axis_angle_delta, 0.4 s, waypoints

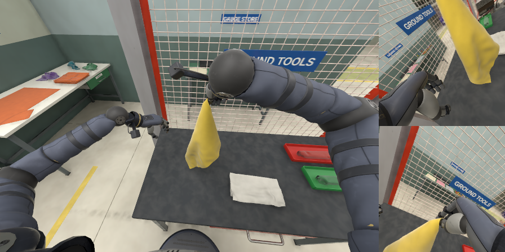R 502 -34 1330, 27 5 -96, 95 -14 26, 0, tips 14 49 123, 23 55 127, 3 45 124, -12 47 122, -28 49 109. L 536 184 1106, 12 -13 -98, -65 74 -18, 40, tips 15 -19 125, 21 -74 126, 4 -74 125, -13 -75 121, -27 -77 109. Base. Head 5 45. Camera 131 7 1578, 70 6 -71, 9 -100 0

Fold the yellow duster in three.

right position: -0.7 -0.9 -0.4; rotation: -0.08 0.54 -0.84 12.5; thumb: 0.6 2.9 -1.8; index: -0.4 -2.3 -1.1; middle: 0.2 -0.7 -0.4; ring: 0.0 0.1 0.0; little: 0.0 0.1 0.0
left position: 0.0 0.0 0.0; gripper: 4.0; thumb: 0.0 0.0 0.0; index: 0.0 0.0 0.0; middle: 0.0 0.0 0.0; ring: 0.0 0.0 0.0; little: -0.1 0.0 0.0
base: 0.0 0.0 0.0
